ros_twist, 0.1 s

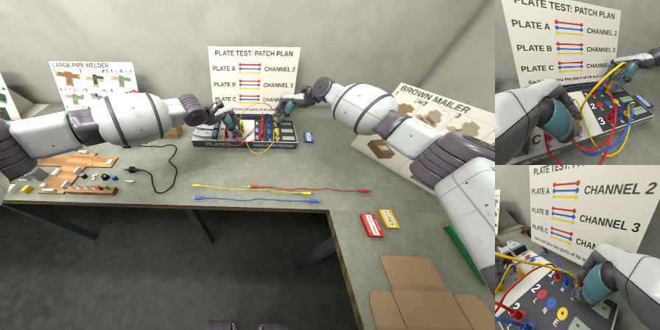R 934 -118 850, -22 49 -84, 94 35 -4, 0, tips 21 46 153, 25 71 155, 9 56 79. L 820 63 861, -5 -58 -81, -100 4 3, 0, tips 17 -46 152, 26 -70 155, 8 -55 82. Base. Camera 222 3 1353, 63 3 -78, 4 -100 0

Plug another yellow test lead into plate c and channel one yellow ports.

right_twist: {linear: {x: 0.000, y: 0.000, z: 0.000}, angular: {x: 0.00, y: 0.00, z: 0.00}}
right_gripper: {position: 0.000}
right_thumb: {thumb_x: 0.000, thumb_y: 0.000, thumb_z: 0.000}
right_index: {index_x: 0.000, index_y: 0.000, index_z: 0.000}
right_middle: {middle_x: 0.000, middle_y: 0.000, middle_z: 0.000}
left_twist: {linear: {x: -0.001, y: -0.003, z: -0.011}, angular: {x: 0.00, y: 0.00, z: 0.00}}
left_gripper: {position: 0.001}
left_thumb: {thumb_x: 0.000, thumb_y: 0.000, thumb_z: 0.000}
left_index: {index_x: 0.000, index_y: 0.000, index_z: 0.000}
left_middle: {middle_x: 0.000, middle_y: 0.000, middle_z: 0.000}
cmd_vel: {linear: {x: 0.000, y: 0.000}, angular: {z: 0.00}}
